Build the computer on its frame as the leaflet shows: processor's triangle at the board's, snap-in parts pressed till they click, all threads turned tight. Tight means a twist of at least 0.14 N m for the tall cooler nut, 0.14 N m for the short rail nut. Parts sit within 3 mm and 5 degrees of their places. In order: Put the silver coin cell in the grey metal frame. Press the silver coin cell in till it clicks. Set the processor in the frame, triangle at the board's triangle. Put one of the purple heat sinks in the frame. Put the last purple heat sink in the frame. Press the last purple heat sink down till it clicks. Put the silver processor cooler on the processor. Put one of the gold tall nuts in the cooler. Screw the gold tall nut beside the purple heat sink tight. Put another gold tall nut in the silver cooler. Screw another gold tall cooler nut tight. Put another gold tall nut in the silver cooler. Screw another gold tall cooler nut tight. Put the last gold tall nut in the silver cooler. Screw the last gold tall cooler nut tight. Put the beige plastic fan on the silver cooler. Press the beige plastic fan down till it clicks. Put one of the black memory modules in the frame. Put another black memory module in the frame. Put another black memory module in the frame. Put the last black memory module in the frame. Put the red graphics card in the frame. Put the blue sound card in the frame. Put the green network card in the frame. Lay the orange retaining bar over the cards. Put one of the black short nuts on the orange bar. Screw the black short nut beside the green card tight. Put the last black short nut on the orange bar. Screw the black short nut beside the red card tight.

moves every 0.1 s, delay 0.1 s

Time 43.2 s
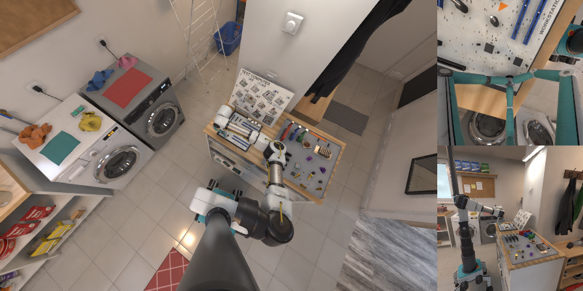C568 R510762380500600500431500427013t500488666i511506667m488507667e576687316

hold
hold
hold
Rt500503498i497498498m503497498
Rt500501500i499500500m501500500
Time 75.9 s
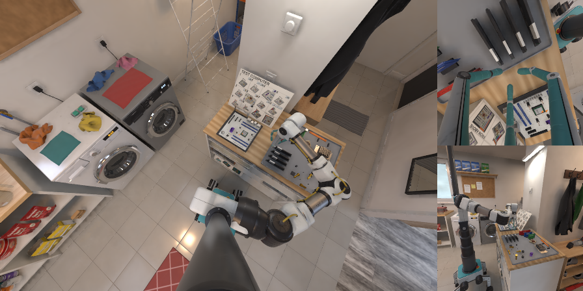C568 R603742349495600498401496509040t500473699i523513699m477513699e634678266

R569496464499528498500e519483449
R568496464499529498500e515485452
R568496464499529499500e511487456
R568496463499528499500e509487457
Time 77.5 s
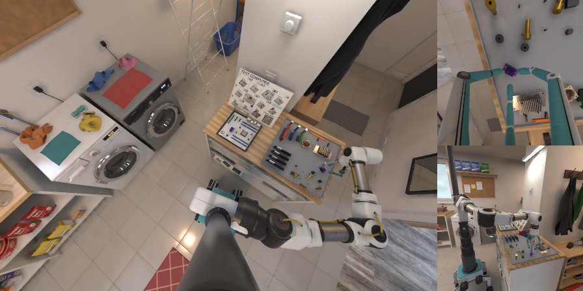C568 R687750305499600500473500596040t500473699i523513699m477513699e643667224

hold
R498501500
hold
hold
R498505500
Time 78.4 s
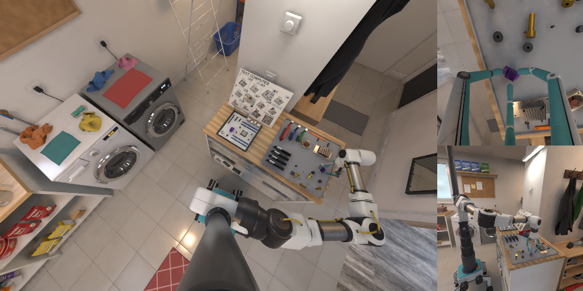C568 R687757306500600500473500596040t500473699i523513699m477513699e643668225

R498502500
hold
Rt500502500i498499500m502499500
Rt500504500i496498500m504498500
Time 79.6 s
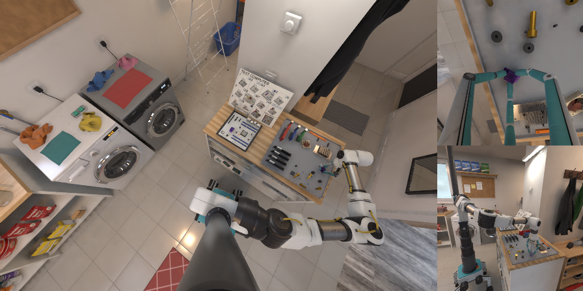C568 R687759306500600500473500596025t500484699i518510700m482510700e643669225

Rt500506497i489493496m513493496
Rt500514494i479488492m522488492
Rt500519493i473486489m527485489
Rt500517493
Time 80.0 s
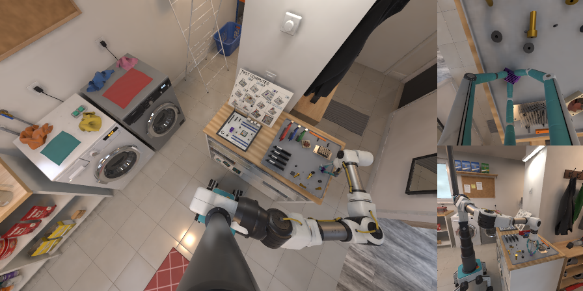C568 R687759306500600500473500596019t500487698i516508699m484508699e643669225

Rt500516494
hold
Rt500513496i473488489m527488489
hold
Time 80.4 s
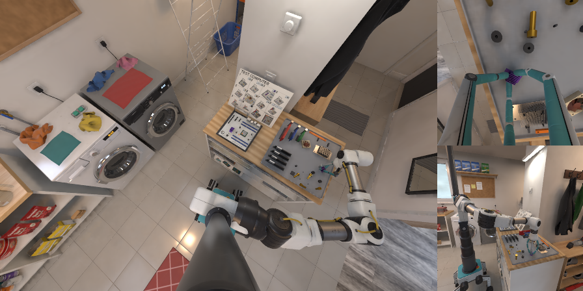C568 R686759306500600500473500596016t500490697i515507699m484506699e643669225

Rt500512496m528490489
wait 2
R499498499i472489489m528491489
hold
Rt500511496i472489488m529492488
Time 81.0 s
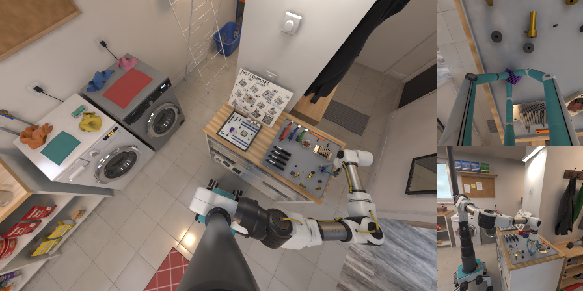C568 R687759306500600500473500596016t500491697i515507699m484506699e643669225

hold
hold
R498485499
R497472500i471490488m529492488
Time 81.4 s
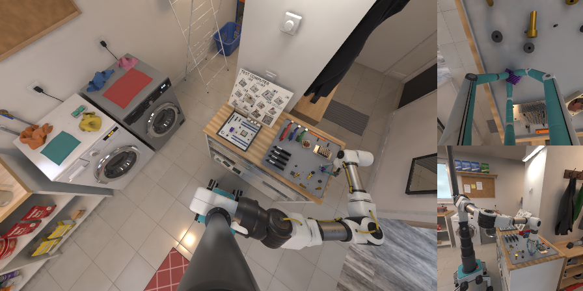C568 R687759306500600500473500596016t500491697i516507699m485507699e643669225

R489458503
R478454508500497500500
R460462515500487500500
R445474522500477500500t500509497i471491488m530493488
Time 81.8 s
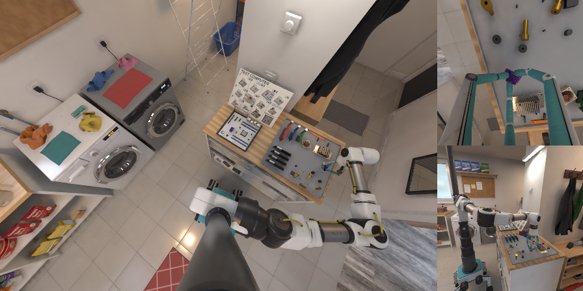C568 R684748307500600500472500596016t500491697i516507699m485507699e643666224

R434488526499472501500
R430494528499472501500
R429498528499473501500e500506519
R429499528500473501500t500508497
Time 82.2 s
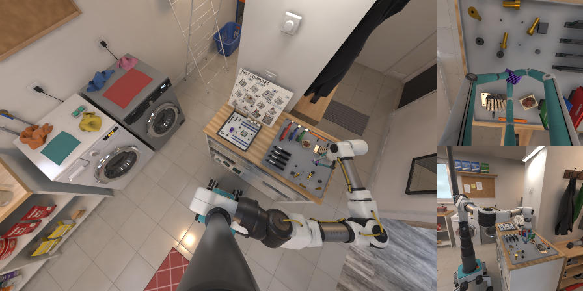C568 R663741315500600500445500584016t500491697i516508699m485508699e643666226

R430498528500473501500
R429499528500474501500t500508498i470492488
R430499527500474501500
R429499527500474501500t500507498
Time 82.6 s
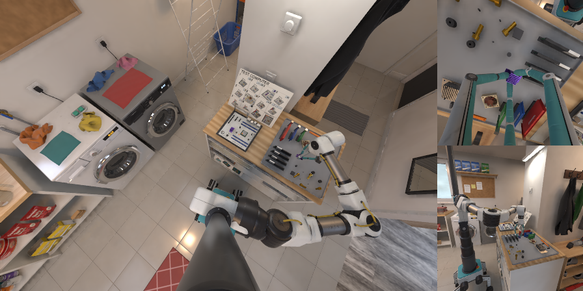C568 R639741326500600499421500562016t500491697i516508699m485508699e643669234

R430498527500473502500
R429499528500473502500m531493488
R430499528500474501500e486512547
R429499528500474501500e484510548
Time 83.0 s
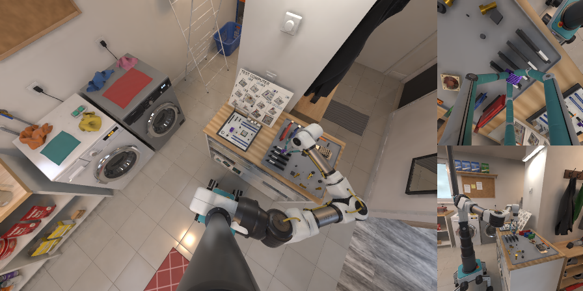C568 R615741336498600499406499533016t500491697i516508699m485508699e640675248

R430498528500474501500t500506498
R429499527500474501500m531494487
R430499528501474501500i469492488
R429499527501474501500
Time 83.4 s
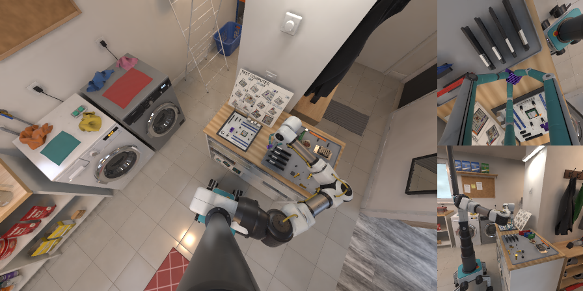C568 R591741346498600498400498502016t500491697i516508699m485508699e634679266

R430499527501474501500t500505498
R430498528501474501500
R430499528501474501500
R429499528501473501500t500505499i469493487
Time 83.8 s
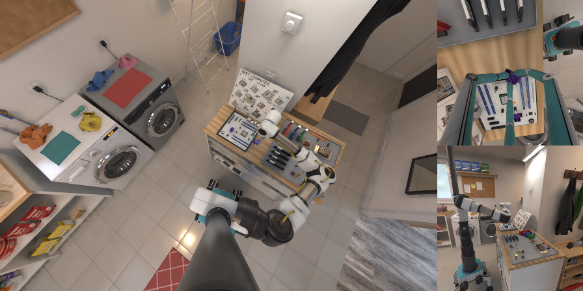C568 R567742356498600498405497470016t500491697i516508699m485508699e623681285

R429499527501473501500t500504499
R430498527501473502500
R431500526501473502500
R434502525501473502500
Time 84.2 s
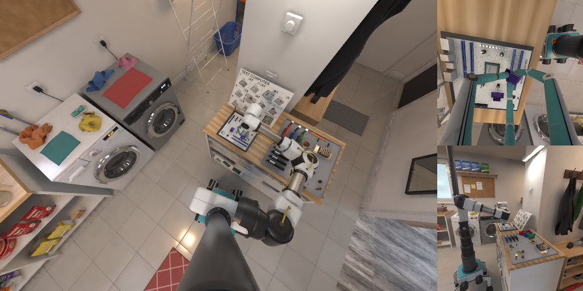C568 R543742366497600497419496441016t500490698i516508699m485508699e607682301

R442507522501478501500i468493487e454495529
R454514518501484501500
R472520511
R487522504i468494487
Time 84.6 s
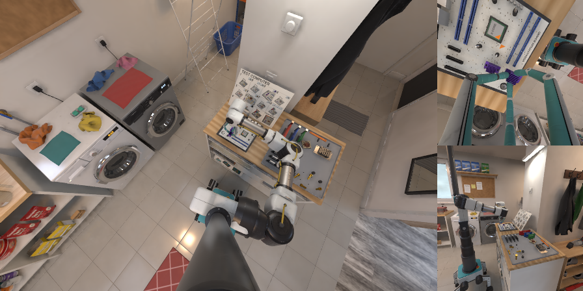C568 R523744374496600496439495421016t500490698i515508699m485508699e591680312

R497515500
R499507499501500500500
Ri468493487
hold
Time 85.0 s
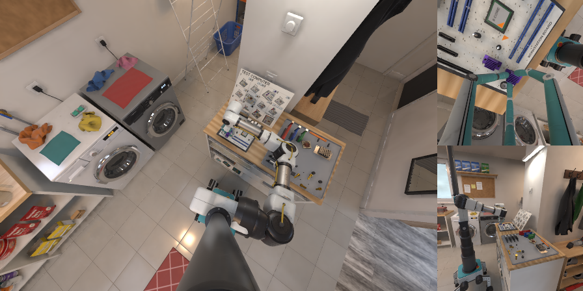C568 R520750375496600496441495419017t500491698i515508699m485508699e588683313

hold
R499500499501500500500
R500502499502500500500
R500504500
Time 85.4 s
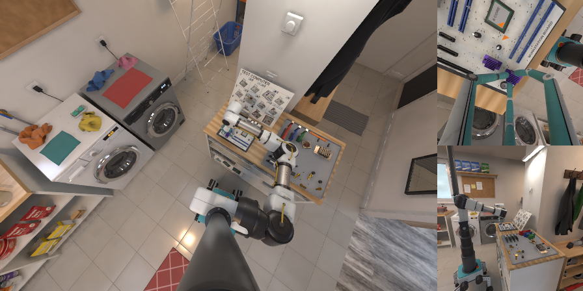C568 R520750375496600497441495419017t500491698i515508699m485508699e588683313

R500505500
R499505500
R498506499
R498506499
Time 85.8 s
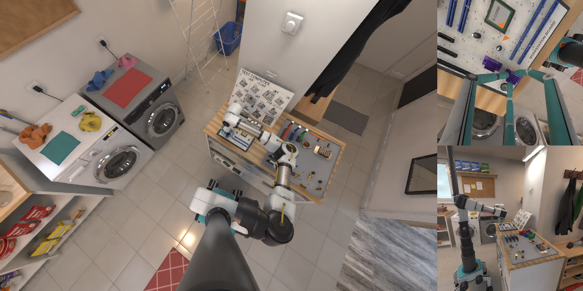C568 R521752375496600498441496419017t500490698i515508699m485508699e589684312

R499506499
R499504500
Rm532494487
hold
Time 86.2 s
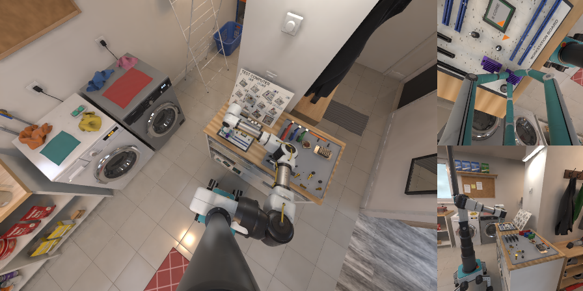C568 R520754376496600498441496419016t500491697i515509699m485508699e588685312

hold
R499501499
R499503499
R499505499
R499508499
R499510499
R499512499
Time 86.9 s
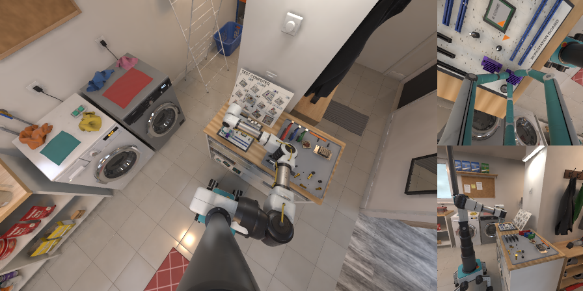C568 R520755376496600499441497419016t500492697i515509698m485508699e588685312

R499514499t500512495i475485490m525486489
R499516498
R498518498
hold
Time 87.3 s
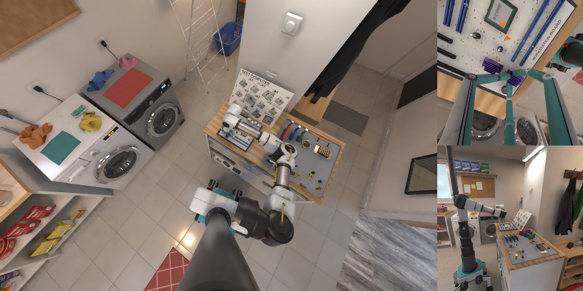C568 R521756378496600500441498419013t500495694i515507698m484507698e588686313

R497516496
hold
hold
R497509495t500505500i482491494m518491494
R497504495t500501500i495498499m505498499
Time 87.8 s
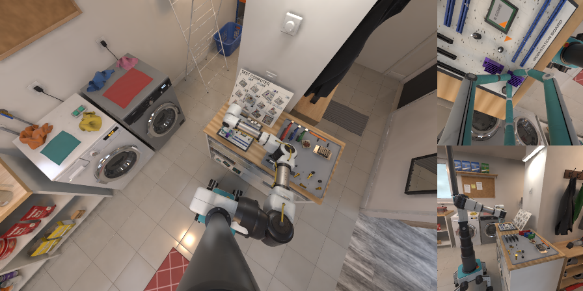C568 R521756378496600500441498419012t500496693i515506698m484506698e587686313

R497503496t500499500i500501500m500501500
R497502496t500499500i501501500m499501500
R497497496t500499500i501501500m499501500
R497490497t500498501i502502500m499502500
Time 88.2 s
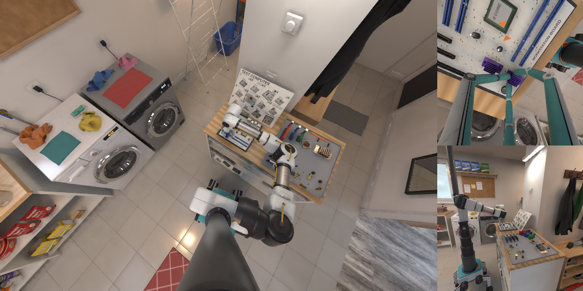C568 R521755377496600499441497419016t500494693i517507699m482507699e588686312

R498484498t500493502i504504500m496504500
R498481498t500486506i498502501m502502501
R497487495t500488505i491497501m508498501
R495493493i490496501m510496501
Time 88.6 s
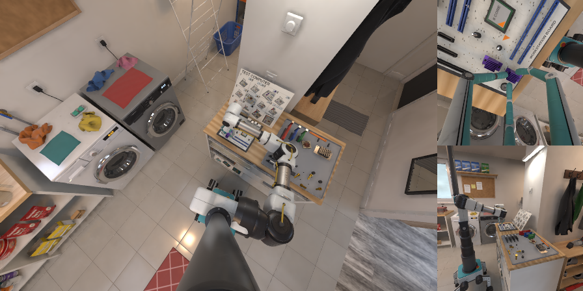C568 R520751376496600499441497419027t500484697i520510699m480510699e589684312

Rt500504500i497499499m503498499
Rt500513497i491495495m509495495
Rt500503500i498499500m502499500
Rt500502501
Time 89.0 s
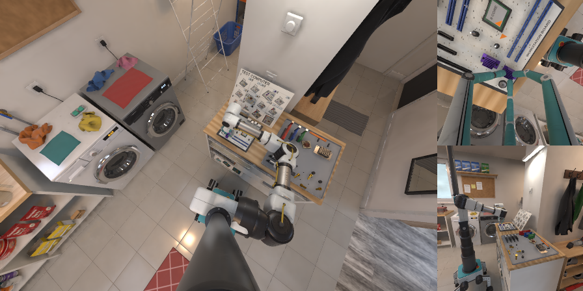C568 R519750374496600499441497419012t500485698i509505698m490505698e589684312

Rt500500502
Rt500503501
Rt500502499i496497499m504498499
Rt500508496i488493495m512493495
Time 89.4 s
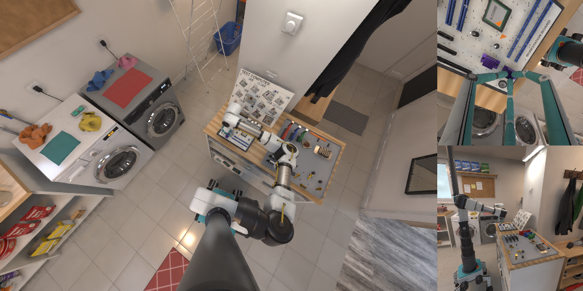C568 R519750374496600498441496419010t500487700i509505699m490505699e589684312

Rt500502500i501500500m499500500
Rt500499502m496503502
R499500499
hold
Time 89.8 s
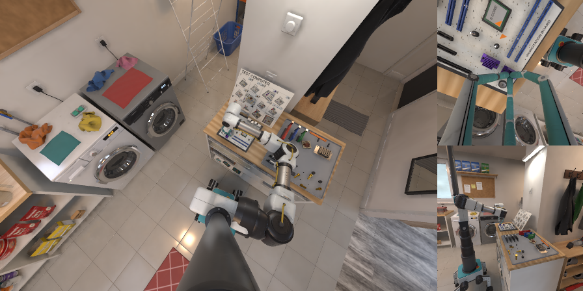C568 R519750374496600498441496419005t500490699i508504699m492504699e589684312

hold
R498500499
R498501500
R498503500
R499505500
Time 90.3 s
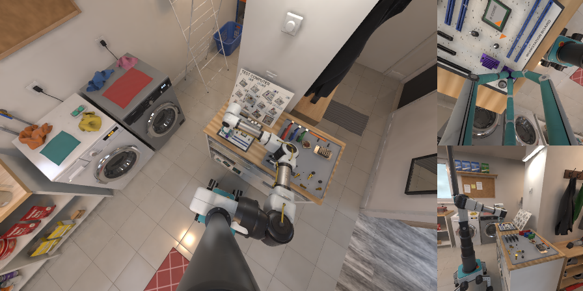C568 R519750374496600498441496419008t500490700i509504699m491505700e589684312

R499506499
R499507498
R499509499
R499511499i500501501m500499500
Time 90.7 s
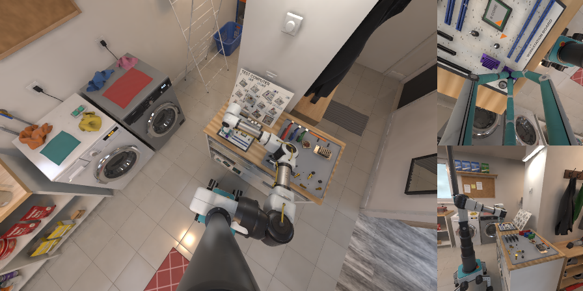C568 R519751375496600499441497419007t500490699i509504699m491506699e589684312

R499513499
R498515498
R498517498t500499501
R498519498
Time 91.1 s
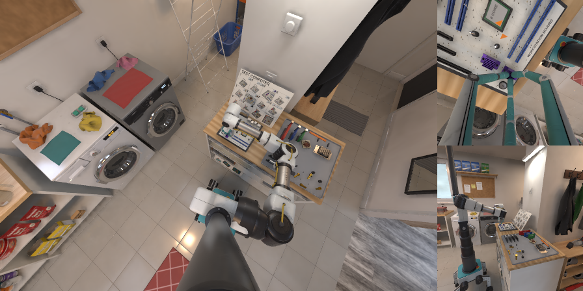C568 R519751376496600500441497419007t500490699i509505699m491506699e588685313

R498520498
R499501502500500500500t500498502m500498501
hold
Ri501501502
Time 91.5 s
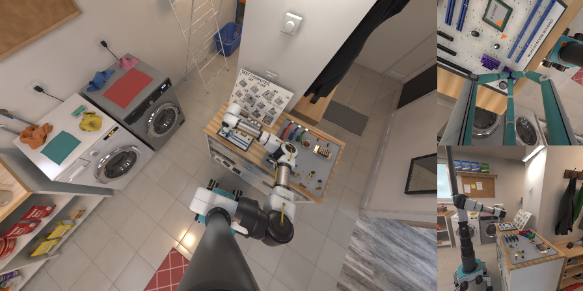C568 R519751376496600500441498419007t500491699i509505699m491506699e588685314

Rt500497501
R498502499t500500499
Ri499498501m500501500
hold
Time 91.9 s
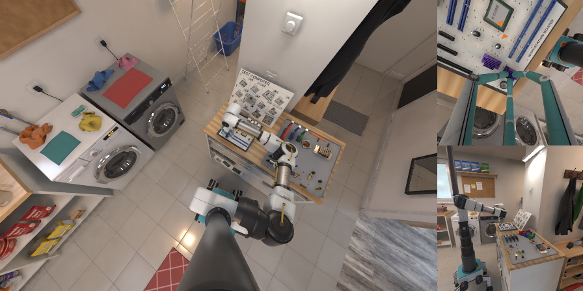C568 R519751376496600500441498419009t500489700i510507700m491504700e588684313

R499492499t500496500i503500501m496503500
R500480499t500499500i501499501m499501500
R514471497500507500500t500495500i505502500m495503500
R532470492499518500500t500491500i508505499m492505500
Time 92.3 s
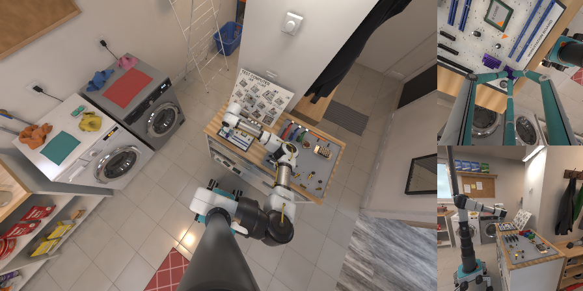C568 R519749375496600500441497419013t500487700i511506701m489506700e589683312

R553478488499530499500t500486500i512507499m487507500
R567488485499539499500t500484500i514508499m486508500
R574495484498544499500t500484500i515509500m485508500
R576498484498546500500t500484500i515509500m485508500
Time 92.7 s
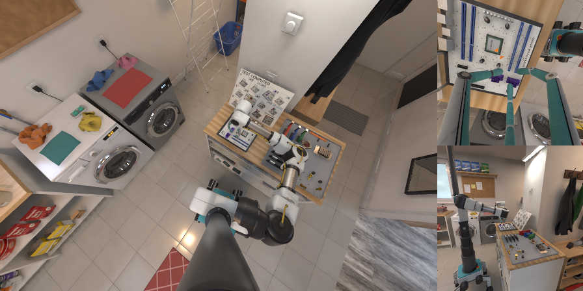C568 R535741371497600500420497441043t500471700i524514700m476514700e601682306

R576499484498545500500t500484500i515509500m485509500
R576499484498545499500t500488500
R576499484498545499500t500494500
R576499484499545499500i502501500
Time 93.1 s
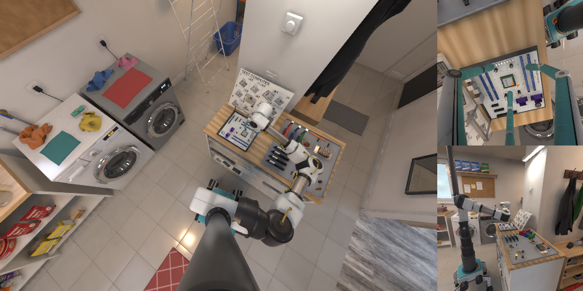C568 R562740366496600500400497492086t500450700i543525700m457525700e616684292

R576499484499544499500e532495459
R577499484499544499500
R577498485499544499500
R577499484499545499500
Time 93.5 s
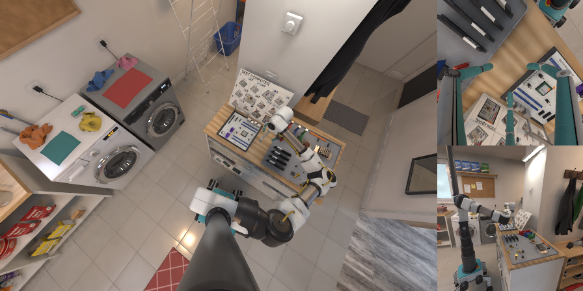C568 R589741361497600500411497545089t500449700i544525700m456525700e627683277

R576499484499545499500
R576499484499545499500
R576498484499544499500
R576498484499544499500e512490476
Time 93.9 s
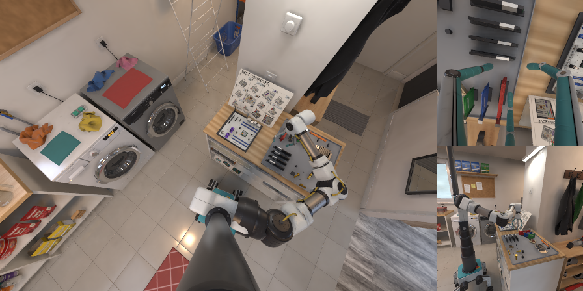C568 R616741355498600500448499585089t500449700i544525700m456525700e634681265

R576498484500544499500
R576498484500545499500
R576499484500545499500
R576499484500544499500
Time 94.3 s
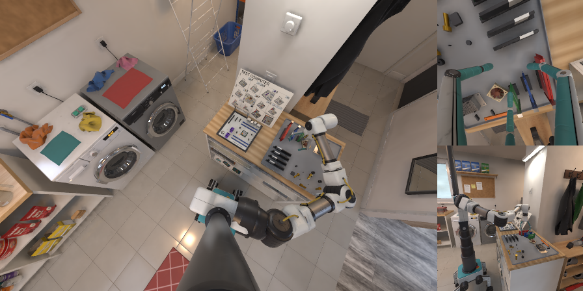C568 R643740350498600501499499600089t500449700i544525700m456525700e637678258

R576498484500544499500
R576498484500544499500
R575499484500546499500
R573500485500547499500
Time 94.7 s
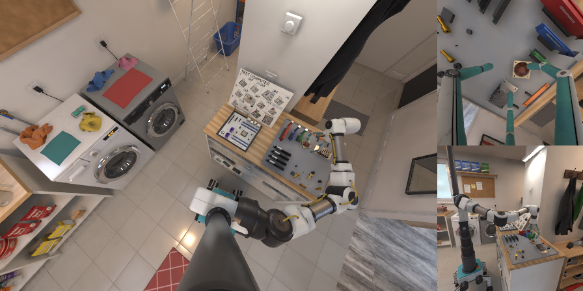C568 R671741344498600501551500586089t500449700i544525700m456525700e638676258

R564505487500541499500
R552510489500530498500
R533517492500517498500
R516521495500508498500
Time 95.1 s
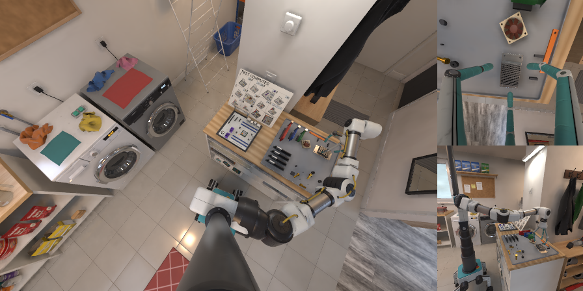C568 R694743339498600501586501550089t500449700i544525700m456526700e634673268

R504517498
R498509499500500498500
R497502499
hold
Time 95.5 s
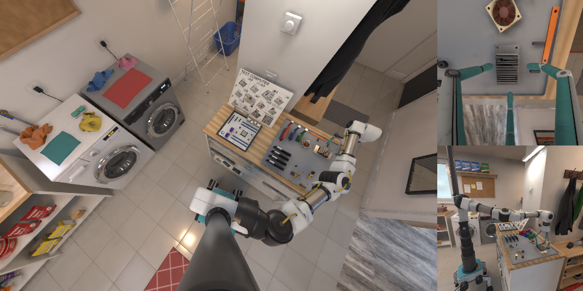C568 R699749338499600501590500544089t500449700i544525700m456526700e632673273

hold
hold
hold
R496498498
R495497497
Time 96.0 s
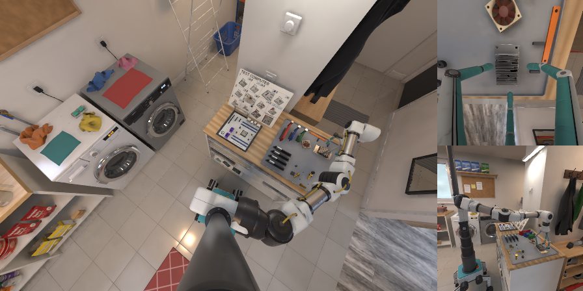C568 R699749338500600501590499545089t500449700i544525700m456526700e632674273

hold
R495497497
R496497498
hold
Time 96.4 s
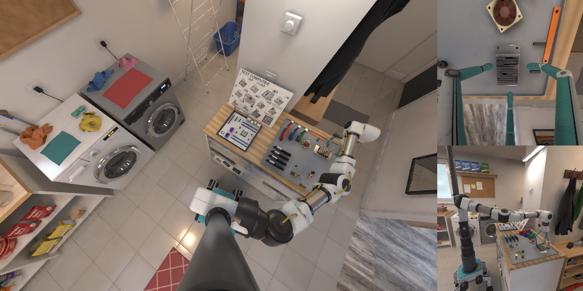C568 R699749338500600501590499545089t500449700i544525700m456526700e632674271

hold
R495502497
R494507495e501502497
R494514495
R496516496
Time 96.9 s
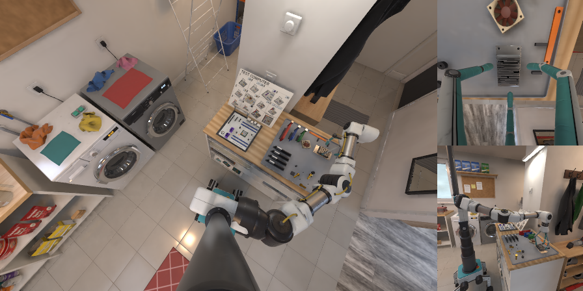C568 R698751337500600501589499545089t500449700i544525700m456526700e633675270

R496515498
R497511499
R497506499
hold
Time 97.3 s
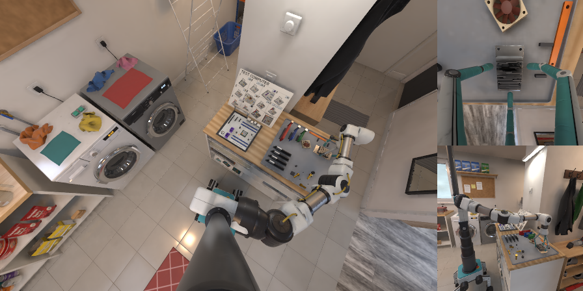C568 R698756337500600501590500544089t500449700i544525700m456526700e632677270

hold
Rt500503500i498499500m502499500
R497498498t500505500i496498500m504498500
Rt500505500i496498500
Rt500505500i496498500m504497500
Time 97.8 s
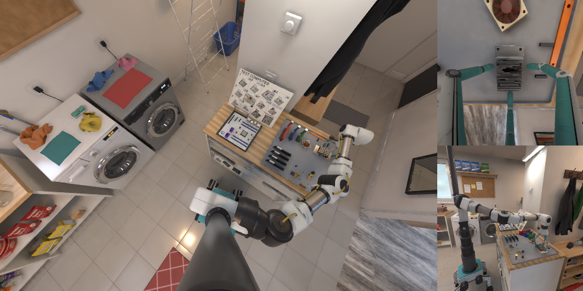C568 R698757337500600501590499545084t500452700i542524700m458525700e632677270

Rt500505500i496497500m504497500
Rt500505500i496497500m504497500
Rt500505500i495497500m505497500
Rt500501500i495498500m505497500
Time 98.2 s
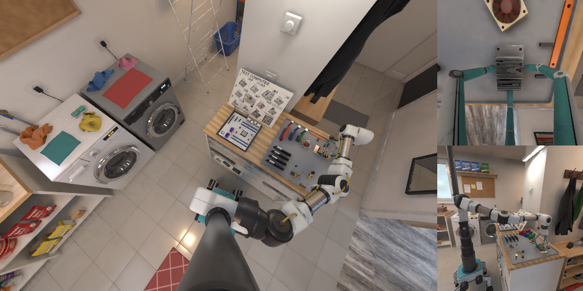C568 R698757337500600501590499545072t500458700i537521700m463521700e632677270

Ri495498500m505497500
Ri495497500m505497500
Ri500499500m505497500
Rm501500499
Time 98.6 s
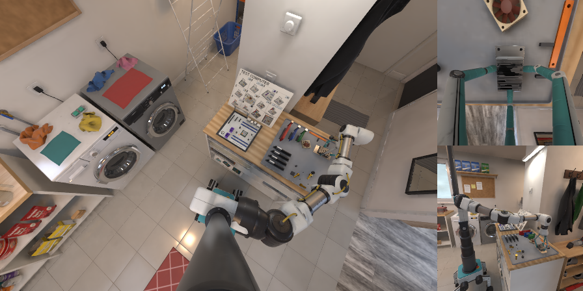C568 R698757337500600501590499545064t500459700i533519700m469518700e632677270

Rt500507499i491495498m509495498
Rt500514497i482490495m517491495
Rt500518496i477486493m523487493
Ri479485494m519489494
Ri480484495
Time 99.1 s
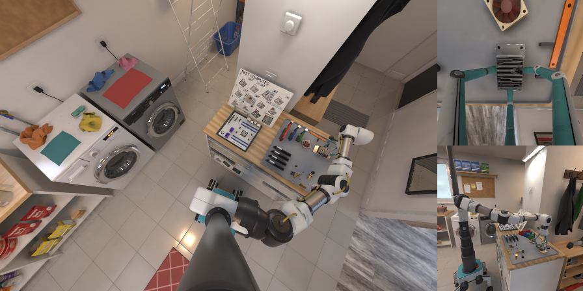C568 R698757337500600501590500545056t500462699i530520699m474515699e632677270

hold
Ri481483494
hold
R497496498
R497485498
R496471498i481482495m517491496
R495454499
